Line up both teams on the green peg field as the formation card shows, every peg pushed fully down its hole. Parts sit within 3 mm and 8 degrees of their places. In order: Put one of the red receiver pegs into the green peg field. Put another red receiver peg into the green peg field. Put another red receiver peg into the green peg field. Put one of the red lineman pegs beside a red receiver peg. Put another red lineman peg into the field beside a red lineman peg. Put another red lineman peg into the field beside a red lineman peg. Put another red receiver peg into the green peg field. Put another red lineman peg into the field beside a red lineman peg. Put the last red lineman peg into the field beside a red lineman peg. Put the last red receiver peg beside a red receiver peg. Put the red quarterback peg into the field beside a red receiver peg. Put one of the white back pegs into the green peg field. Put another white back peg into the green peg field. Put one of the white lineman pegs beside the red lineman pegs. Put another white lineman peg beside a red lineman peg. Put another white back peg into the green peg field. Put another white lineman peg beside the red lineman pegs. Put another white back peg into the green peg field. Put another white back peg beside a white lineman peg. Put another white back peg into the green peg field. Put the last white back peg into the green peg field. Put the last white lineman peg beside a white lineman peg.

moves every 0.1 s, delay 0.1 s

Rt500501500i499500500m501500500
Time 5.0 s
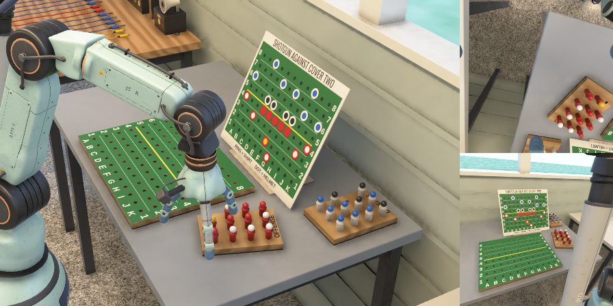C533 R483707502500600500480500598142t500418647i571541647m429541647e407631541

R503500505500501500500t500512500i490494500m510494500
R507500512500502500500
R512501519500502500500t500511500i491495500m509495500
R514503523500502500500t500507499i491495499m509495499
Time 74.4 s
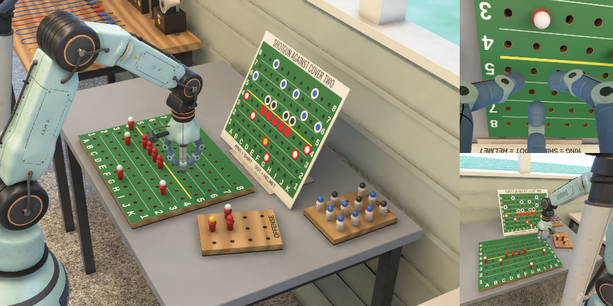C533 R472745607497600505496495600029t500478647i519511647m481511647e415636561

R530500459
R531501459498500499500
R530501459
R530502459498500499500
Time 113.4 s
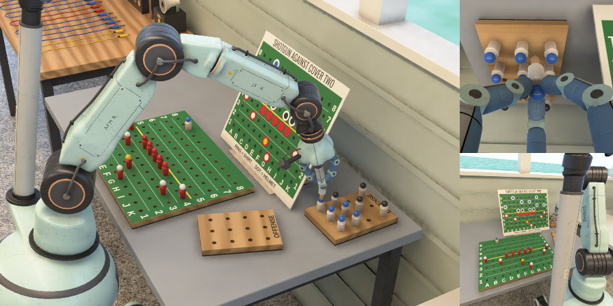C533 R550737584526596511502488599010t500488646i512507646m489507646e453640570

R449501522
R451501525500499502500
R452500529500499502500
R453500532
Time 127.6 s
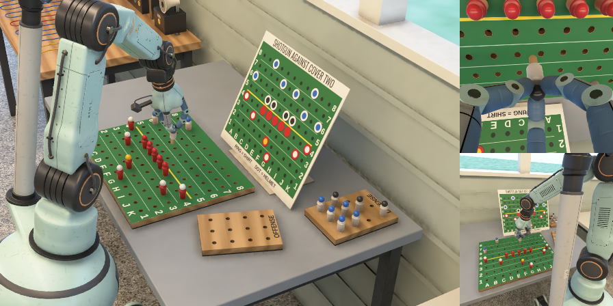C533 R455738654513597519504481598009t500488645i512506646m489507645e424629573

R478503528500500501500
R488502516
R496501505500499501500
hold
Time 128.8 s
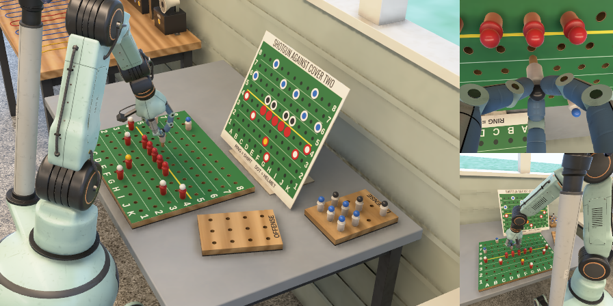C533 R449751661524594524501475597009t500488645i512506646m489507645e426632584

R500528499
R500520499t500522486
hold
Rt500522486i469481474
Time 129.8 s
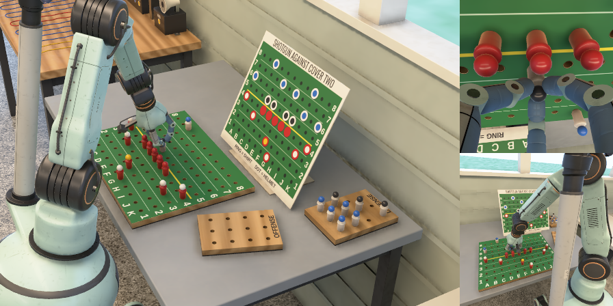C533 R449757661524594524501475597014t500487644i514509646m486508646e427633588

Rt500491501i506503500m495503500
Rt500490502m494504501
R501497499t500493502i504502501m496502501
R501484498t500497501
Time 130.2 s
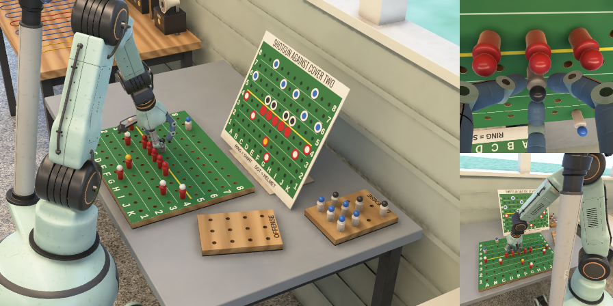C533 R449756661524594524501475597028t500478646i518511646m481511646e427633588

R504472495
R515473482499501500500i501500500
R527482469498501501500
R533491462498501501500
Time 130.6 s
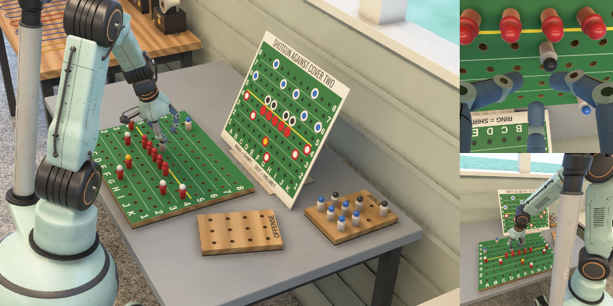C533 R457746651523595523502476597030t500477646i520512646m480511646e425630576

R534496461498501501500
R535499460498501501500
R535500461498501501500
R536500461497501500500
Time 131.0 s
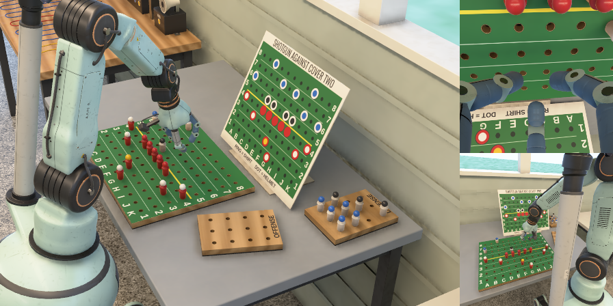C533 R470745636521596521504478598030t500477646i520512646m480511646e423628568

R537500462497501500500
R537500462497501500500
R538500463497501501500
R538500463
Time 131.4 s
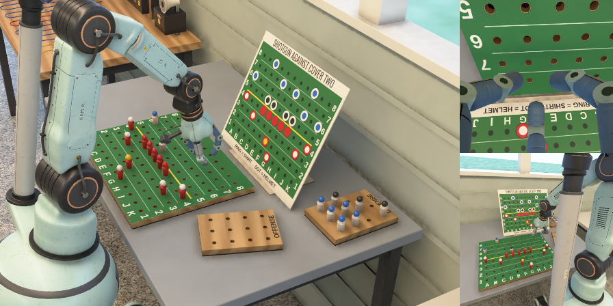C533 R486745620520596517505482598030t500477646i520512646m480511646e423628567

R539501464498502500500
R540501464497502500500
R541500465497501501500
R541501466497501501500
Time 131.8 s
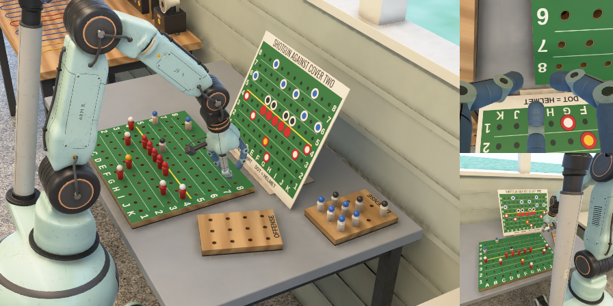C533 R503745604519597514507484598030t500477646i520512646m480511646e429630570

R542501467497501500500
R543500469497501500500
R544500471497501501500
R546501473
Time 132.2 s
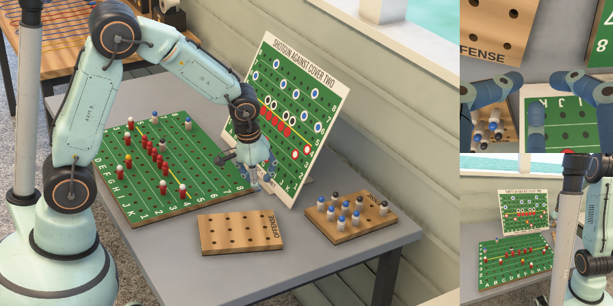C533 R521745590517598511509488599030t500477646i520512646m480511646e441634571

R546501475498501500500
R547500478497502500500
R549500482
R550501488498501501500
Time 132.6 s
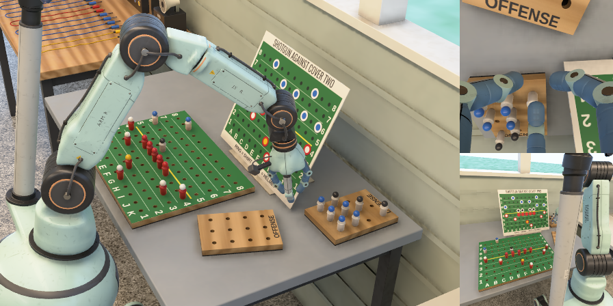C533 R545745580516598507511491599030t500477646i520512646m480511646e456642570

R552501492498501501500
R553502499498501500500
R552502507498501500500
R549503516498501500500
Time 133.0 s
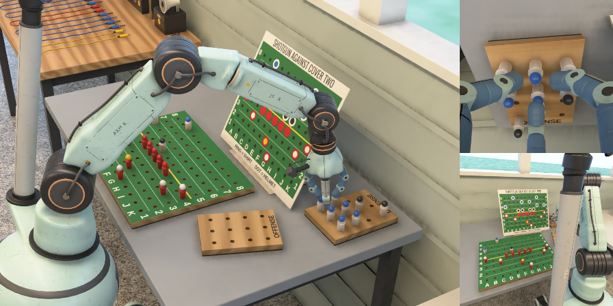C533 R564746580514599504512494599030t500477646i520512646m480511646e474656570

R546505523498501500500
R537506525498501500500
R527506523498501500500
R515503514
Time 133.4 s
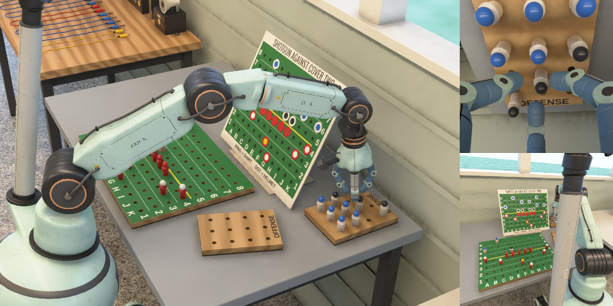C533 R581748590512599501514498599030t500477646i520512646m480511646e487677575

hold
hold
hold
hold
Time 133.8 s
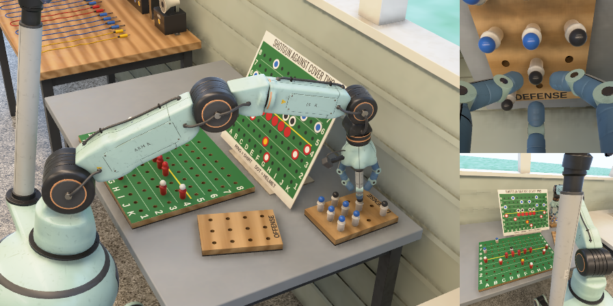C533 R582748590513599501514497599030t500477646i520512646m480511646e488679576

hold
R502510500
R504519501t500505500i495497500m505497500
R505520501t500511500i490494500m510494500
R503513501t500511500i490494500
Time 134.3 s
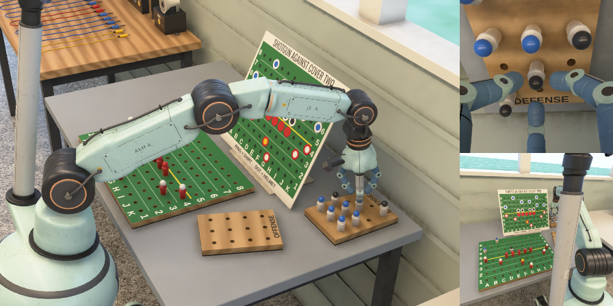C533 R583753591513599501514497599026t500479646i518511647m482510647e490682576

R501507500t500503499i495497498m505497498
R500502500t500511494i485491490m516491490
Rt500520488i474485480m526485480
Rt500524485i470483476m530484476
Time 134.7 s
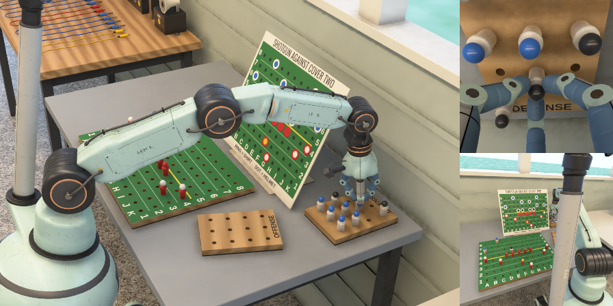C533 R583756591513599501514497599010t500487645i512506645m489506645e490683576

Rt500524485i470483476m530484476
Rm529484476
Rt500523485i470483475
hold
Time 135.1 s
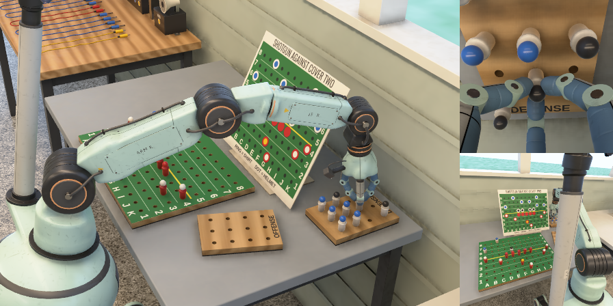C533 R583756591513599501514497599009t500488645i511507645m490505645e490683576

hold
R497484500
R493467499
R484460492
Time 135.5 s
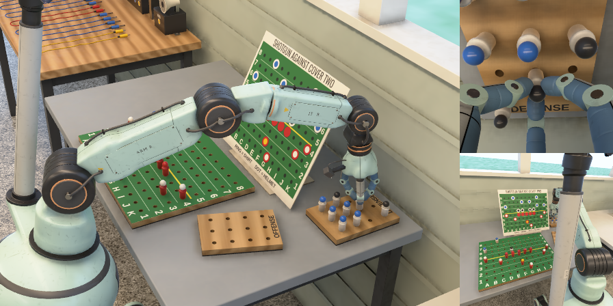C533 R582749591513599501514497599009t500488645i511507645m490505645e488679576

R475463486500500501500
R463474486
R452487489501500502500
R446495497
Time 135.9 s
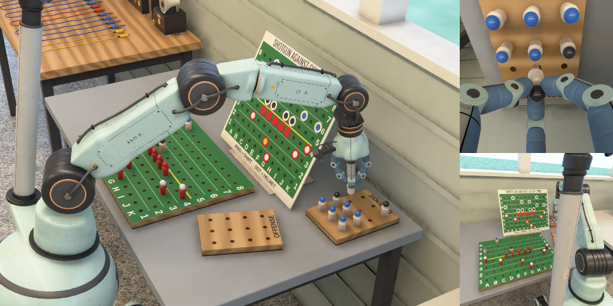C533 R570738586513599501514497599009t500488645i511507645m490505645e475658573

R445499504500500502500
R446500512
R448500517500500502500
R449500521500500503500
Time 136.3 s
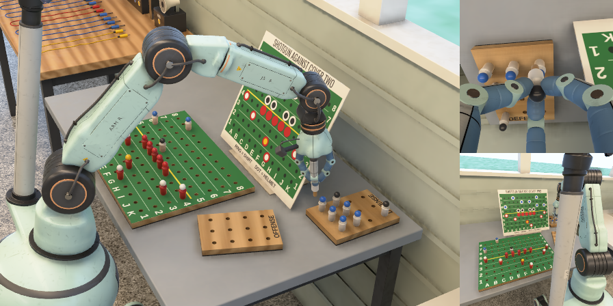C533 R544738590511599502514496599009t500488645i511507645m490505645e458643573

R450500523
R453500526501500502500
R454500528501500502500
R454500530
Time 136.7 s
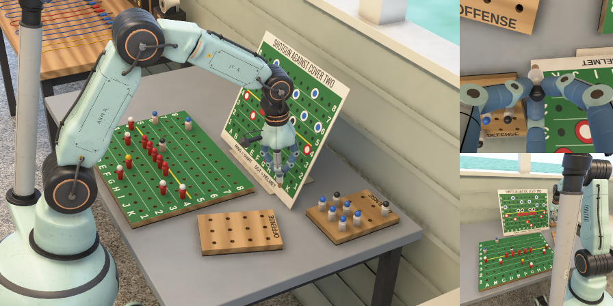C533 R523738601509600503514496599009t500488645i511507645m490505645e444636574

R456500531500500502500i471482475m530485476
R456500532501500503500
R457500533
R458500534
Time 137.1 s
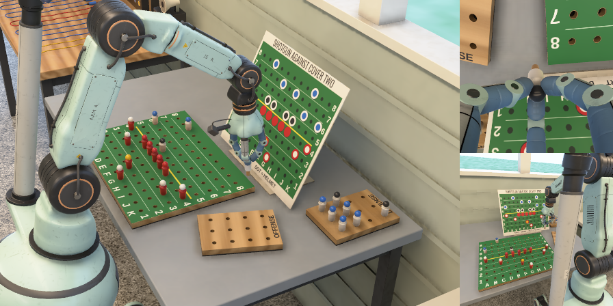C533 R506738612507600503514496599009t500488645i511507645m490506645e434632574

R458500536501500502500
R459500536
R460500536501499502500
R459500537501499502500
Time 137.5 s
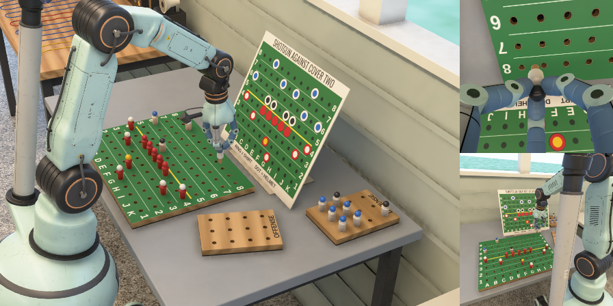C533 R488738628506600504514496599009t500488645i511507645m490506645e430631575

R460500537
R460500538501500502500
R461500538501500503500
R462500538
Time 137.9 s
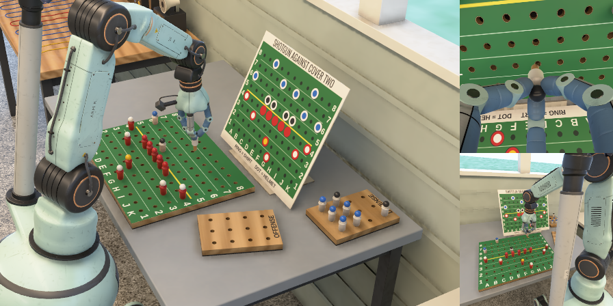C533 R470738644504600504514495599009t500488645i511507645m490506645e429631578

R462501539501500502500
R462502539501500502500
R463502539
R468503534501500502500
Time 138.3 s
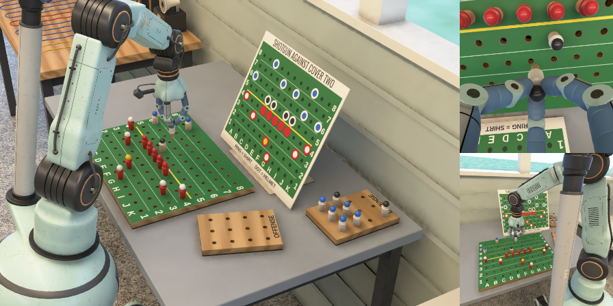C533 R453738661502600505514495599009t500488645i511507645m490506645e429634587

R476503526
R486502515
hold
hold
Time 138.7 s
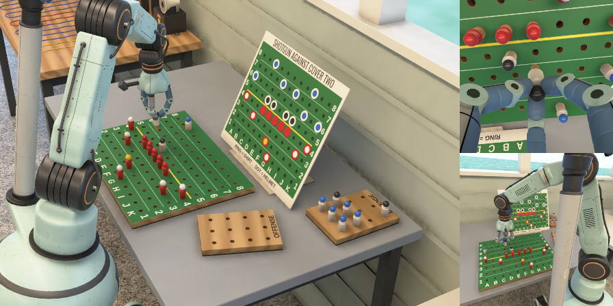C533 R444739670501600505514495599009t500488645i511507645m490506645e428635592

hold
R501515500501500499500
R501529500502500498500
R501532500
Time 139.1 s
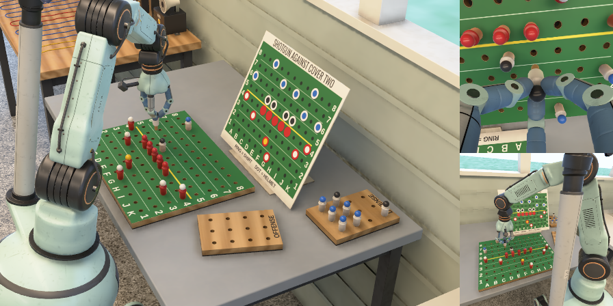C533 R445745670502600507514493599009t500488645i511507645m490506645e429636594

R500528500
R500529500
R500528500
R500519499
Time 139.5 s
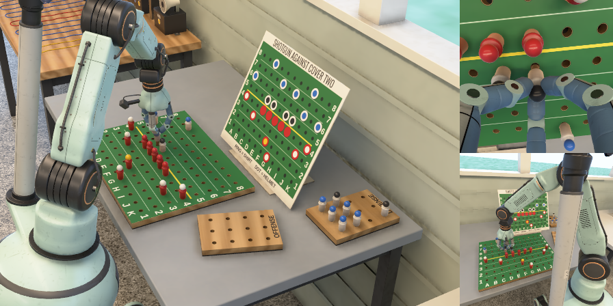C533 R445756670503600507514492599008t500488644i511507645m490506645e430640600

hold
Ri470482476m529483476
hold
R500508499t500517490i476486483m523487483
R500504499t500506497i491495495m509495495
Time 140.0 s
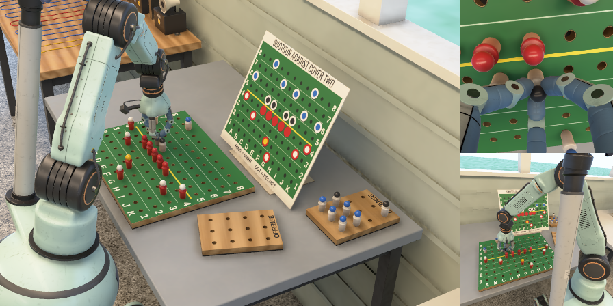C533 R445757670503600508514492599009t500489644i512507645m490506645e430640600

R500501499t500499500i501500500m499500500
R500500500t500497500i503501500m498501500
Rt500495500i504502500m496502500
Rt500492501i505503500m493504500
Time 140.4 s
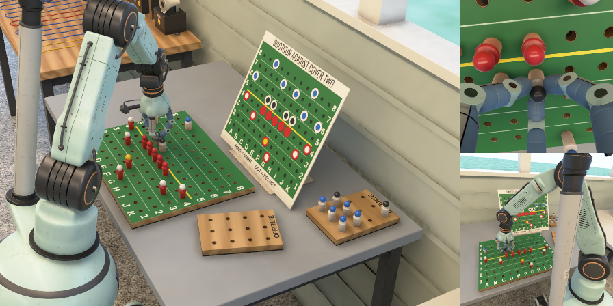C533 R445757670503600507514493599015t500485644i515508645m487507645e430640600

Rt500491502i506503501m493504501
R501497499t500494502i504502501
R502483498i502501501
R504470495
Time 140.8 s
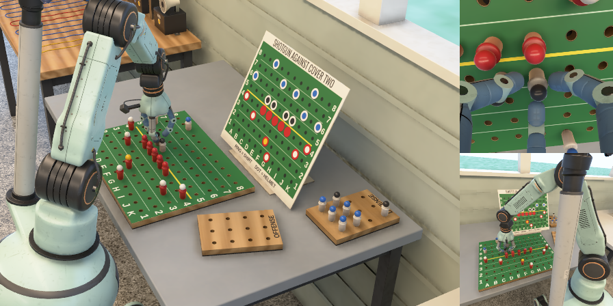C533 R445754670503600507514493599029t500477646i519511646m481511646e430639598

R515472481
R528481467499499500500
R535491460
R537497459499499500500
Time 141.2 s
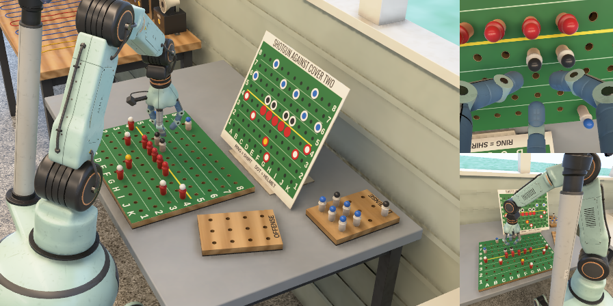C533 R455745658502600507513493599029t500477646i520511646m481511646e430634586

R537499458
R537500458498499500500
R537500459
R538500460
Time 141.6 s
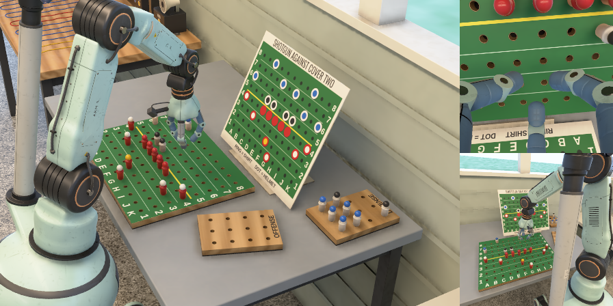C533 R471745640501600506512494599029t500477646i520511646m481511646e431632578

R539500460499499499500
R538501460
R539501461498499500500
R541500461
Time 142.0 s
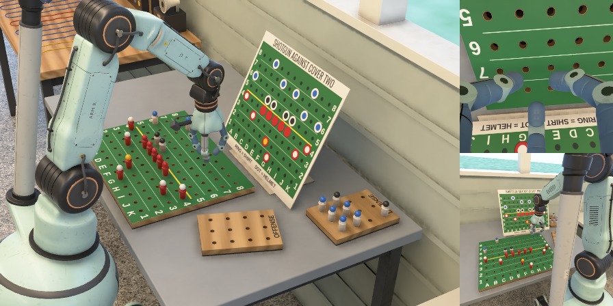C533 R488745622501600505510495599029t500477646i520511646m481511646e433632575

R541500462
R541501463499499499500
R543501464
R544501465498499500500
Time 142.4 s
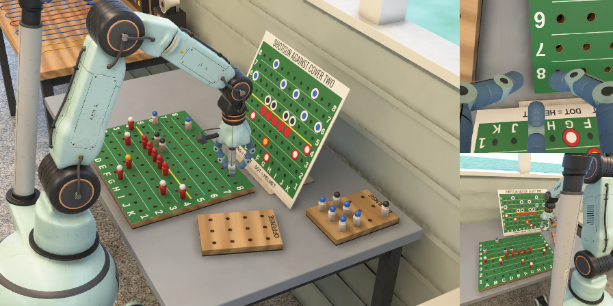C533 R506745606501600504509495599029t500477646i520511646m481511646e439634574

R544501466
R545500467
R546500469499499499500
R548501471
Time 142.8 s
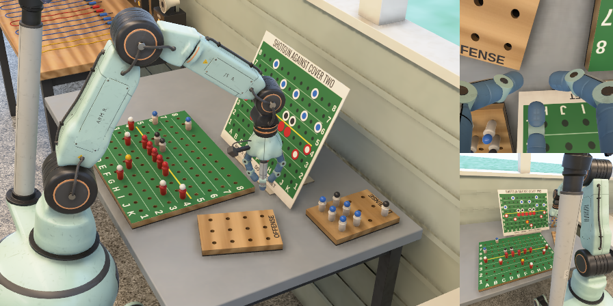C533 R525745592500600503508497600029t500477646i520511646m481511646e451639573

R549501475498499500500
R551501478
R551501483
R553502488499499499500
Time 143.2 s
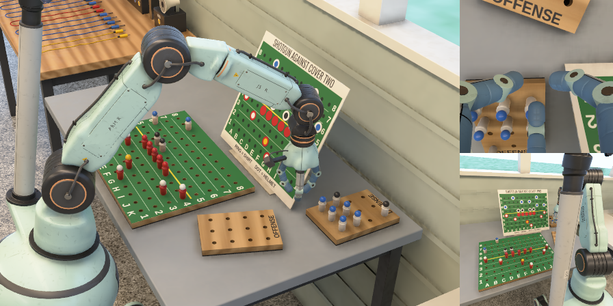C533 R547745582500600502507499600029t500477646i520511646m481511646e467650572

R554504497
R552506505
R544507512499499499500
R533506515
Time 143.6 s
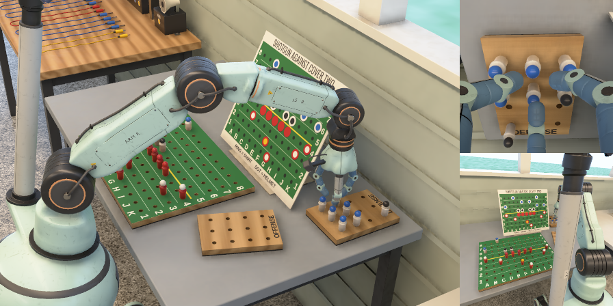C533 R570748584499600500505500600029t500477646i520511646m481511646e484670572

R518504511
hold
hold
hold
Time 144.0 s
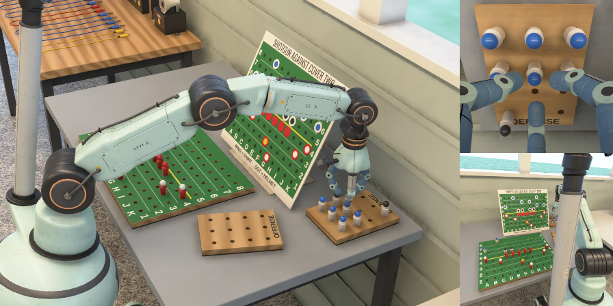C533 R573748585500600500506500600029t500477646i520511646m481511646e487676574

R503502500
R504505501
R503511501
R501514500t500506500i495497500m504498500
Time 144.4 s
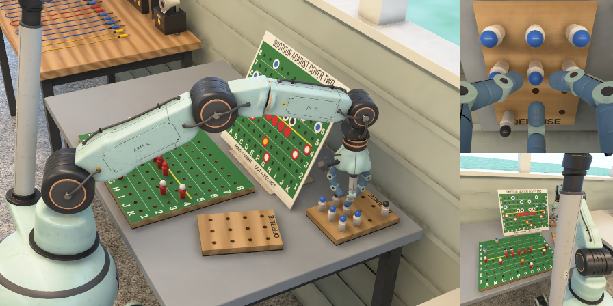C533 R574751585500600500506500600029t500477646i520511646m481511646e488679574

R500515500t500512500i490494500m509495500
R500513500
R500508500t500504498i495497497m505497498
Rt500511494i484491490m516491491
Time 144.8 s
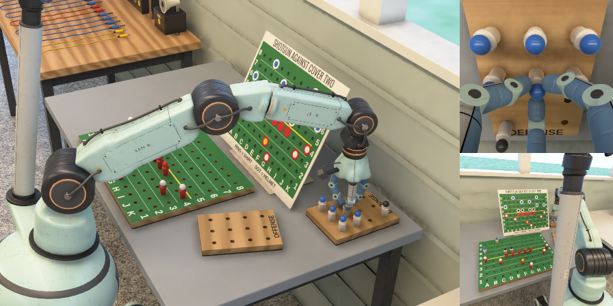C533 R574756585500600500506500600013t500487647i513507647m487508647e489680574

Rt500520487i474485480m526485481
Rt500524485i470484477m530483477
R500497500t500524484i469483475m530483475
R500483500
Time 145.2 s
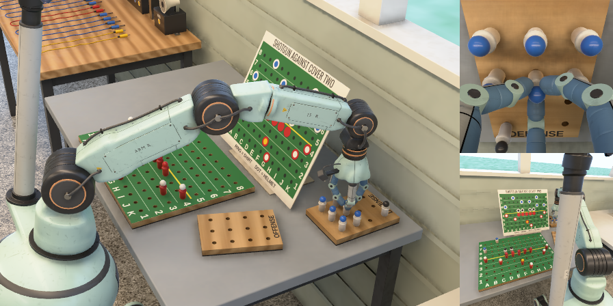C533 R574756585500600500506500600009t500488645i511506645m489506645e489680574

R498467499
R487460494
R474463488
R460474489501501501500
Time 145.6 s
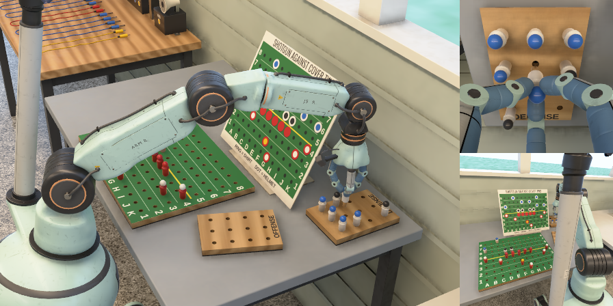C533 R569741583501600500506500600009t500488645i511506645m489506645e483668572

R450487494
R446496504500501500500
R446499513500501500500
R448500521500501501500
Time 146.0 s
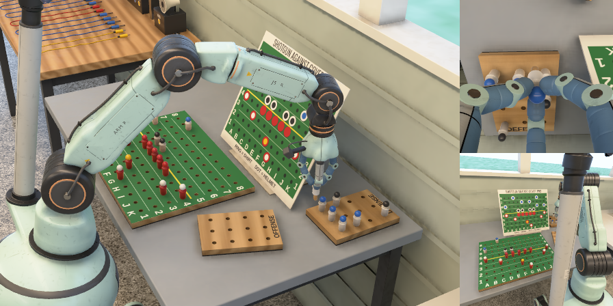C533 R546737584501600501507499600009t500488645i511506645m489506645e464648572

R451500526
R453500530501501501500
R455500533
R458500536501501501500
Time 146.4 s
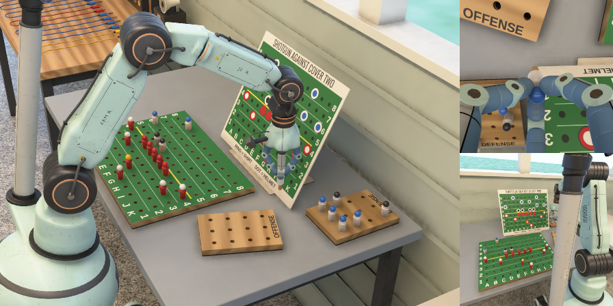C533 R524738599501600502509498600009t500488645i511506645m489506645e449638574

R460500538
R460500540
R462500540501501501500
R463500541
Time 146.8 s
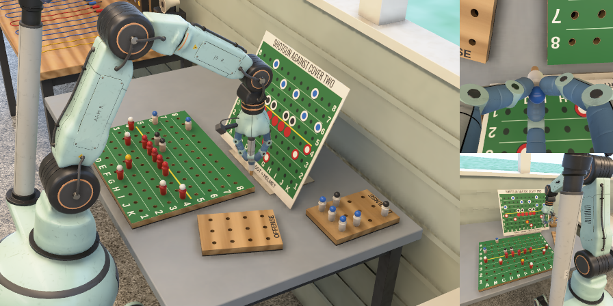C533 R507738616501600503510497599009t500488645i511506645m489506645e440635576

R464500542501501501500
R465500544t500523485i469484476m531484475
R466500544501501501500
R466500545
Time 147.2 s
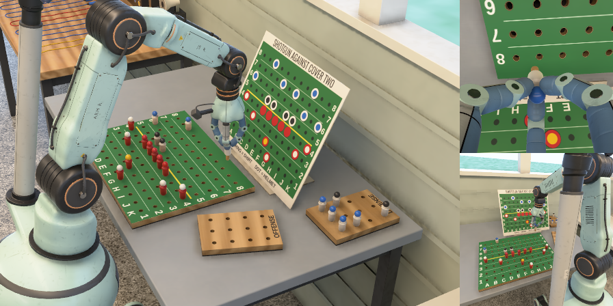C533 R493738632501600503511497599009t500489645i511506645m489506645e436634580

R467500546501501501500
R468500545
R468501546502501500500
R469501546502501500500
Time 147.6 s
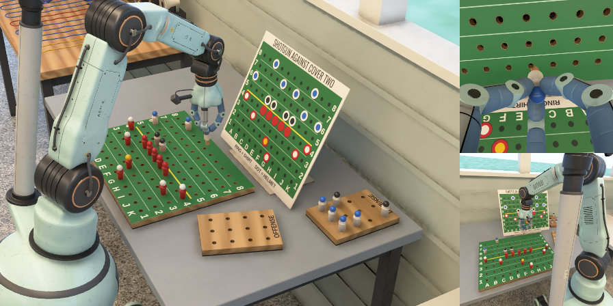C533 R479738652501600504513496599009t500489645i511506645m489506645e435635586

R470502545
R474503539501501501500
R480503530
R489502517
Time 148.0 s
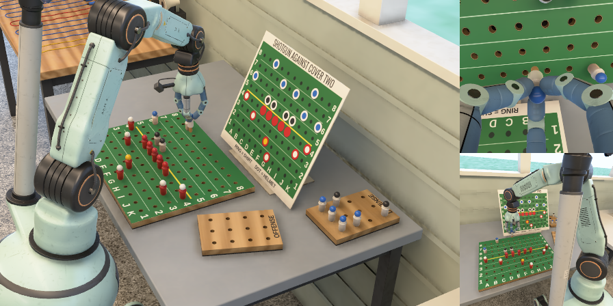C533 R467739670501600504514496599009t500489645i511506645m489506645e435639595

R497500505501500500500
hold
hold
hold
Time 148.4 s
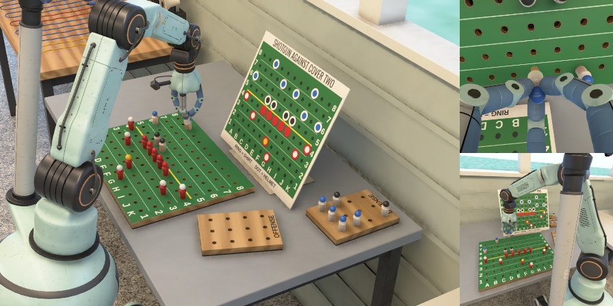C533 R467739670501600505514495599009t500489645i511506645m489506645e435639596

hold
R499516499501500500500
R499531499
R499533500501500499500
R500528500
